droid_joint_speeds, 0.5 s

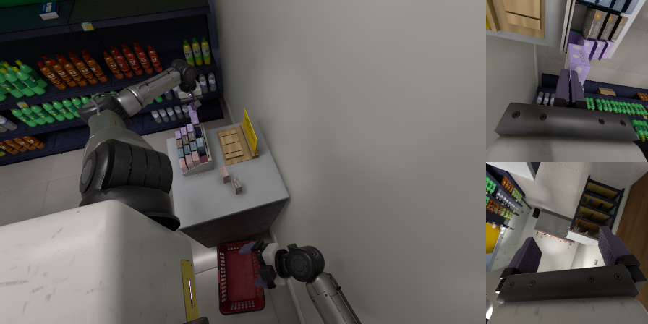R joints 58 12 -101 105 102 -68 64, 210 72 241, -71 19 -68, 18 -88 -44, 94. L joints -50 53 53 81 68 -84 -125, 137 766 257, 0 0 -100, -100 -2 0, 1. Torso joints 622. Base. Head 74 60. Camera 178 64 894, 13 48 -87, 96 -27 0

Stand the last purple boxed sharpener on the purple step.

[0.00, 0.00, 0.00, 0.00, 0.00, 0.00, 0.00, 0.00, 0.01, 0.01, -0.03, -0.03, 0.00, 0.02, -0.02, 0.95, 0.000, 0.000, 0.000, 0.000, 0.00, 0.00]
